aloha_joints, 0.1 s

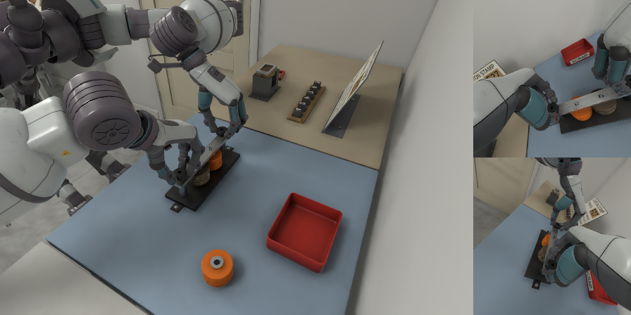R joints 120 48 -70 106 105 -72 -25, 703 -93 947, 1 0 -100, 15 99 0, 23, tips 21 37 153, 34 80 155, 9 80 155. L joints 126 43 -77 122 59 -99 85, 702 90 946, -1 -1 -100, -98 -19 1, 22, tips 21 -36 153, 34 -79 154, 8 -78 154. Torso joints 272. Base. Camera 1019 -400 1373, -36 65 -67, 87 49 0
[2.193, 0.747, -1.339, 2.135, 1.033, -1.726, 1.477, 0.19, 0.021, -0.036, 0.153, 0.034, -0.079, 0.154, 0.008, -0.078, 0.154, 2.087, 0.845, -1.215, 1.852, 1.827, -1.253, -0.441, 0.19, 0.021, 0.037, 0.153, 0.034, 0.080, 0.155, 0.009, 0.080, 0.155, 0.272, 0.000, 0.000, 0.000]

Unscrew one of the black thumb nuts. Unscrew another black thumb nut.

[2.225, 0.636, -1.371, 2.075, 1.062, -1.999, 1.859, 0.06, 0.022, -0.047, 0.151, 0.033, -0.074, 0.153, 0.008, -0.073, 0.153, 2.001, 0.741, -1.074, 1.720, 1.958, -1.502, -0.829, 0.06, 0.022, 0.048, 0.150, 0.033, 0.072, 0.153, 0.009, 0.074, 0.153, 0.270, 0.000, 0.000, 0.000]
